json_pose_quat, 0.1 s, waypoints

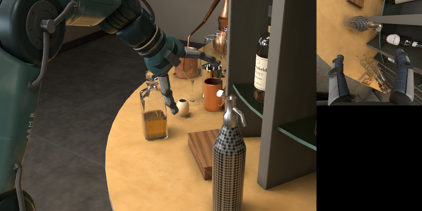R 95 608 419, 31 56 -76, 30 71 64, 106, tips 0 -63 122, 10 62 123, -10 62 123. Camera 474 -1 744, -54 70 -46, 81 59 -5
{"arm": {"position": [0.095, 0.608, 0.419], "rotation": [0.099, 0.198, 0.918, 0.329], "gripper": 0.106, "thumb": [0.000, -0.063, 0.122], "index": [0.010, 0.062, 0.123], "middle": [-0.010, 0.062, 0.123]}}

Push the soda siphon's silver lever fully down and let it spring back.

{"arm": {"position": [0.088, 0.684, 0.365], "rotation": [0.126, 0.255, 0.859, 0.426]}}
